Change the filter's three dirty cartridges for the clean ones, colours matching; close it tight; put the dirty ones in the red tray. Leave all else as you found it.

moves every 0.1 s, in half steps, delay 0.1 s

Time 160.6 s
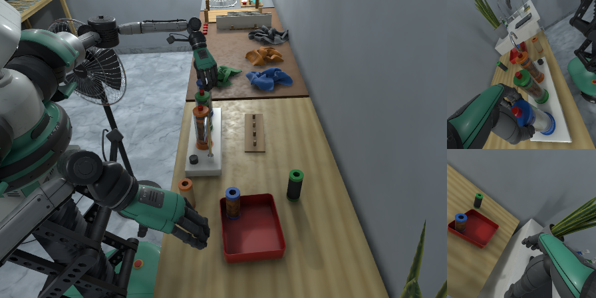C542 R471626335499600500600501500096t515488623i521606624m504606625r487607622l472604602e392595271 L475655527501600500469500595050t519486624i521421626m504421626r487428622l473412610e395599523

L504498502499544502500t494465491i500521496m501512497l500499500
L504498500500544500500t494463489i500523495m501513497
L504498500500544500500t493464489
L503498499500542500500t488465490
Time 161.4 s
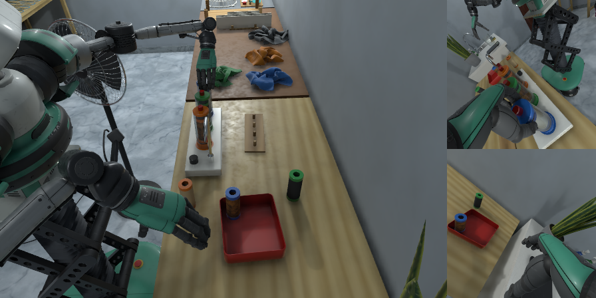C542 R472626335499600500600501500096t515488623i521606624m504606625r487607622l472604602e392595271 L475655527500600500511500599047t528483624i519420626m503422626r487428622l473411609e407601517

Lt481483496i503514498m503507498l500499500
Lt488489499i501510499m501505499
Lt497497500i498502500m500502500
Lt501500500i498499500m500501500r500499500
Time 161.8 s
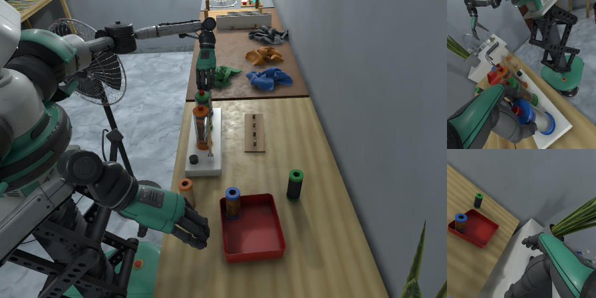C542 R471626335499600500600501500096t515488623i521606624m504606625r487607622l472604602e392595271 L475655527500600500512500599048t526484624i522420626m504421626r487428622l473411609e408602517

Lt501501500i498498500m500499500r500498500l500499500
L503498499t500502500i499498500m500499500r500497500l500498499
Lt499502500i499497500m500498500r500497500l500497499
Lt497507500i500494500m500495500r500492500l500494498
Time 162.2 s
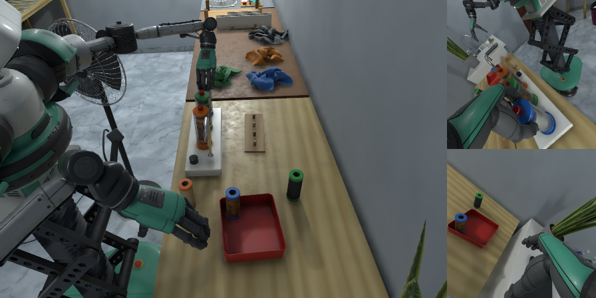C542 R471626335499600500600501500096t515488623i521606624m504606625r487607622l472604602e392595271 L475655527500600500514500599053t528486624i520417626m503419626r487426622l473411609e408601517

Lt491513500i500489500m501490500r500483500l500490496
Lt490512500i501490500m501490500r500483500l500491496
Lt492507500i501495499m501493499
Lt495502500i501500499l500499499
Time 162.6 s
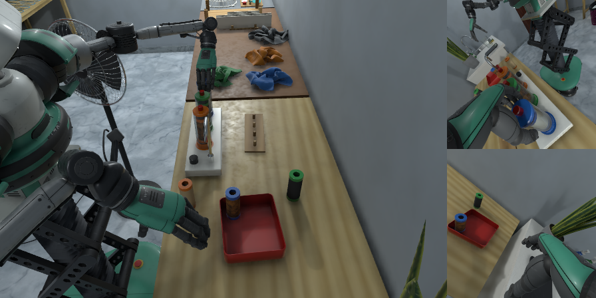C542 R471626335499600500600501500096t515488623i521606624m504606625r487607622l472604602e392595271 L475655527500600500514500599073t521497625i520407626m504411626r487411622l472401605e408601516

Li501502500l500502501
L500492500l500503501
L500468500l500503502
L500442500l500503502
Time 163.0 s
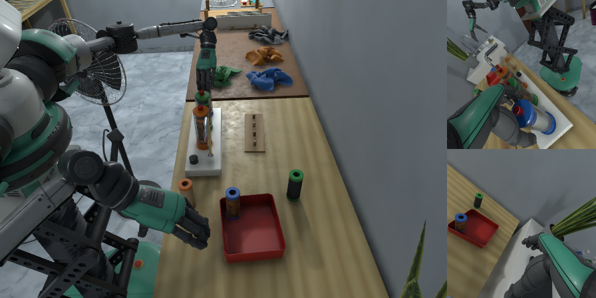C542 R471626335499600500600501500096t515488623i521606624m504606625r487607622l472604602e392595271 L475654527500600500514500599077t516499624i521407626m504408625r487407622l472401605e408601516

L500428500l500504502
L498434499
L500462500
L500488500l500499500
